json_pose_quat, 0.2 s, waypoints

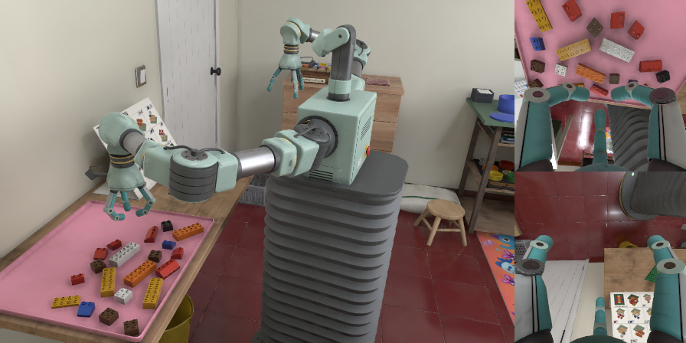R 327 -427 332, 0 0 -100, 35 94 0, 142, tips 0 -82 147, 71 41 147, -71 41 147. L 441 461 179, -1 0 -100, 77 -64 0, 34, tips 0 25 132, 22 -13 132, -22 -13 132. Base. Camera -251 1230 777, 36 -83 -42, -91 -41 3
{"right": {"position": [0.327, -0.427, 0.332], "rotation": [0.000, 0.178, 0.984, -0.002], "gripper": 0.142, "thumb": [0.000, -0.082, 0.147], "index": [0.071, 0.041, 0.147], "middle": [-0.071, 0.041, 0.147]}, "left": {"position": [0.441, 0.461, 0.179], "rotation": [0.000, -0.906, -0.424, 0.003], "gripper": 0.034, "thumb": [0.000, 0.025, 0.132], "index": [0.022, -0.013, 0.132], "middle": [-0.022, -0.013, 0.132]}, "base": [0.000, 0.000, 0.000]}

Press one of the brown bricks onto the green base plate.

{"left": {"position": [0.473, 0.480, 0.126], "rotation": [-0.001, -0.880, -0.474, -0.001], "index": [0.022, -0.012, 0.132], "middle": [-0.022, -0.012, 0.132]}}
